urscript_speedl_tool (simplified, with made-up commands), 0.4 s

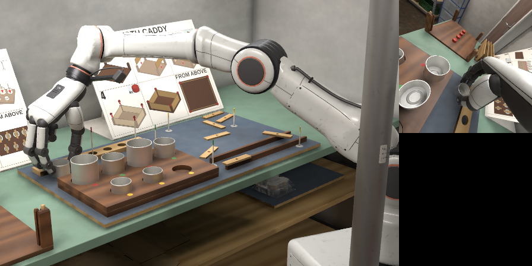R -332 569 1389, 0 100 0, -75 0 -66, 37, tips 22 36 177, 34 95 178, 9 94 178, -14 57 94, -30 55 84. Base. Camera 1413, 0 34 94, 100 1 0

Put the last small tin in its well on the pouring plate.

speedl(in_tool([0.004, -0.006, -0.073, 0.00, 0.00, 0.00]), a=5)
rq_move(215)
set_thumb([0.000, 0.003, -0.002])
set_index([0.000, -0.004, 0.000])
set_middle([0.000, -0.002, 0.001])
set_ring([0.000, 0.000, -0.014])
set_little([0.001, 0.002, -0.010])
set_base([0.000, 0.000, 0.000])
